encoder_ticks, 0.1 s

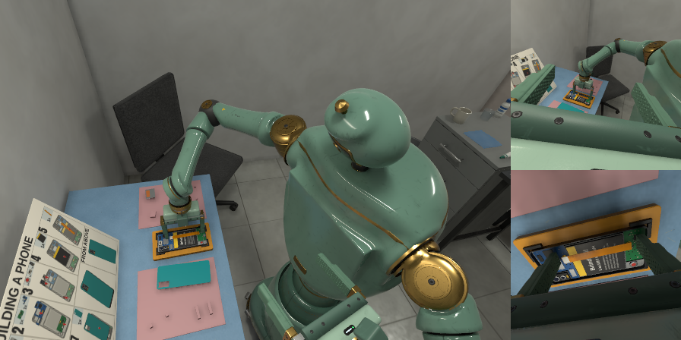R joints 71 70 -87 117 96 -80 -3, 401 -312 28, 3 11 -99, -96 27 0, 109. L joints 50 57 -8 133 -67 65 -47, 345 128 457, 3 -100 -10, -99 -2 -10, 110. Torso joints 292. Base. Camera 542 258 898, -41 -58 -70, -86 50 9
2854,2845,1059,3377,3143,1138,2011,109,2619,2693,1957,3565,1288,2786,1511,110,292,0,0,2048

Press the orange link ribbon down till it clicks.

2858,2847,1061,3382,3148,1132,2016,110,2619,2693,1958,3565,1288,2786,1511,110,292,0,0,2048
